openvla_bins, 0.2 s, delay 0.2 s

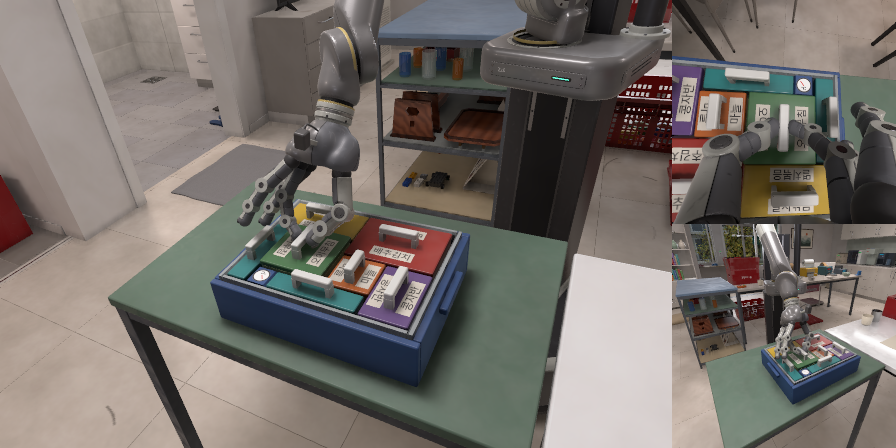R -49 11 739, -24 96 12, -89 -27 38, 8, tips 0 -17 175, 30 96 176, 0 14 176, -30 94 176. Camera 1287, -9 -82 -56

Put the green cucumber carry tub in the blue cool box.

127 130 129 128 128 128 0 128 128 128 128 128 128 128 128 128 128 128 128
